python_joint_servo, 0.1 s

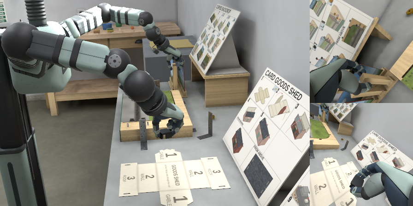R joints 159 67 1 82 30 -48 -82, 463 -460 190, -13 28 -95, 91 42 0, 26, tips 13 17 105, 19 55 105, 5 55 105, -9 37 47. L joints 112 54 64 96 58 19 -55, 577 337 149, 0 18 -98, -100 -1 -1, 25, tips 12 -21 105, 20 -58 105, 6 -58 105, -8 -33 55. Torso joints 783. Base. Camera 406 -1306 590, 4 94 -35, 100 -6 -5
right.servo_j([2.774, 1.165, 0.024, 1.425, 0.519, -0.839, -1.433])
right.gripper.move(0.026)
right.move_thumb(0.013, 0.017, 0.105)
right.move_index(0.019, 0.055, 0.105)
right.move_middle(0.005, 0.055, 0.105)
right.move_ring(-0.009, 0.037, 0.047)
left.servo_j([1.960, 0.949, 1.121, 1.675, 1.015, 0.339, -0.955])
left.gripper.move(0.025)
left.move_thumb(0.012, -0.021, 0.105)
left.move_index(0.020, -0.058, 0.105)
left.move_middle(0.006, -0.058, 0.105)
left.move_ring(-0.008, -0.033, 0.055)
torso.move(0.783)
base.move(0.000, 0.000, 0.000)

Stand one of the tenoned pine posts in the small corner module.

right.gripper.move(0.011)
right.move_thumb(0.014, 0.027, 0.103)
right.move_index(0.019, 0.050, 0.104)
right.move_middle(0.005, 0.051, 0.104)
left.servo_j([1.960, 0.950, 1.120, 1.677, 1.012, 0.341, -0.956])
left.move_thumb(0.012, -0.020, 0.105)
left.move_index(0.019, -0.058, 0.105)
left.move_middle(0.006, -0.059, 0.105)
